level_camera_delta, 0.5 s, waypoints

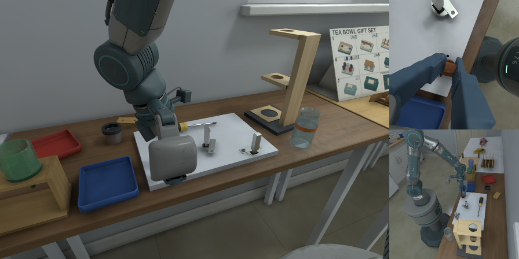R -30 319 379, 30 94 15, 45 0 -90, 16. Base. Camera 378, 0 53 85, 100 -1 0

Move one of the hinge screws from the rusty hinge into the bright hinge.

R500499503500469501493 B500500500
